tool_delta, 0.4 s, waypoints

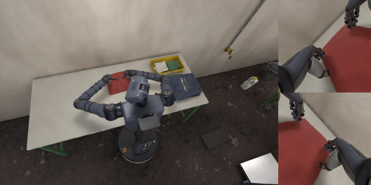R -75 1306 943, -2 100 3, -52 -4 85, 50, tips 15 15 125, 21 79 126, 4 79 125, -13 80 122, -28 81 110. L -255 1306 884, 0 100 4, 9 4 -100, 50, tips 15 -14 124, 21 -79 125, 4 -80 126, -12 -80 122, -28 -81 109. Base. Camera 2170, 4 87 50, 100 -5 0

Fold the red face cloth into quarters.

R495500544499500498499t500500500i500500500m500500500r500500500l500500500 L504502545500499497501t500500500i500501500m500500500r500500500l500501500 B500500500
